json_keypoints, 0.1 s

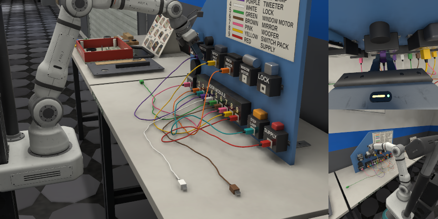R 690 54 224, 53 0 -85, 0 -100 0, 17. Base. Camera 36 -1516 604, 29 90 -34, 95 -31 -1
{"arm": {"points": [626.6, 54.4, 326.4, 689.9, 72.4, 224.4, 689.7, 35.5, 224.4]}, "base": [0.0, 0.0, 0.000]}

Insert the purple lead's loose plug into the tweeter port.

{"arm": {"points": [626.8, 54.3, 326.2, 690.0, 78.9, 224.1, 689.8, 29.0, 224.2]}}
